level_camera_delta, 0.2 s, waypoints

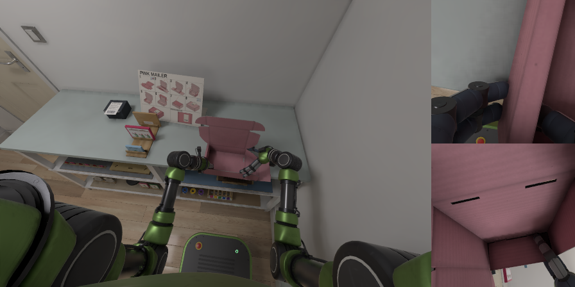R 156 727 415, -73 67 14, -26 -8 -96, 126, tips 0 -77 144, 12 91 137, -12 78 143. L -68 765 390, 4 94 33, 100 -4 -1, 7, tips 0 20 143, 12 -2 144, -12 -6 144. Base. Head 7 54. Camera 1586, 0 81 58, 100 0 0

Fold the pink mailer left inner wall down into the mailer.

R497504500500498500500t500518506i500491506m500501500 L503501501500500501493t500477489i500522488m500524487 B500500500 E499500
